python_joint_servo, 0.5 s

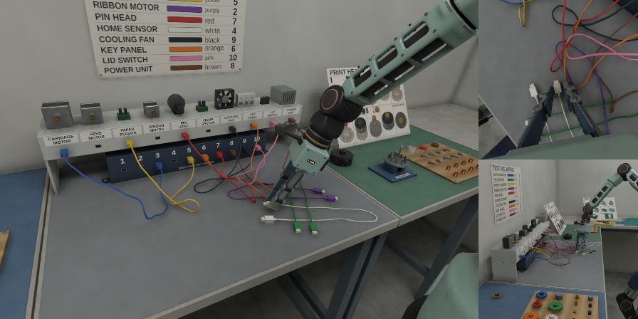R joints 71 53 42 110 -21 27 -72, 464 -207 828, 26 28 -92, 74 -68 0, 25. Torso joints 372. Base. Camera 86 258 1263, 66 -58 -49, -63 -77 6
arm.servo_j([1.243, 0.928, 0.727, 1.916, -0.371, 0.470, -1.248])
arm.gripper.move(0.025)
torso.move(0.372)
base.move(0.000, 0.000, 0.000)

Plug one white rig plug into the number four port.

arm.servo_j([1.240, 0.930, 0.722, 1.919, -0.374, 0.462, -1.246])
arm.gripper.move(0.000)
